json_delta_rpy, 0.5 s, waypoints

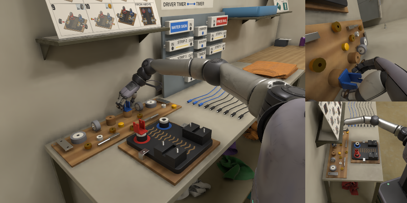R 622 -395 51, 40 -16 -90, 36 93 0, 41, tips 13 13 105, 20 66 105, 5 67 105, -8 34 55. Base. Camera 173 305 426, 38 -83 -40, -92 -40 -5

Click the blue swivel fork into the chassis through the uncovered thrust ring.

{"arm": {"position": {"x": 0.1, "y": -0.1, "z": -0.3}, "grip": 0.17, "thumb": {"thumb_x": 0.1, "thumb_y": 8.0, "thumb_z": 0.1}, "index": {"index_x": 0.0, "index_y": -8.3, "index_z": 0.0}, "middle": {"middle_x": 0.0, "middle_y": -9.7, "middle_z": 0.0}, "ring": {"ring_x": 0.0, "ring_y": 0.0, "ring_z": 0.1}}, "base": {"forward": -0.1, "left": 0.1, "turn_left": 0.0}}
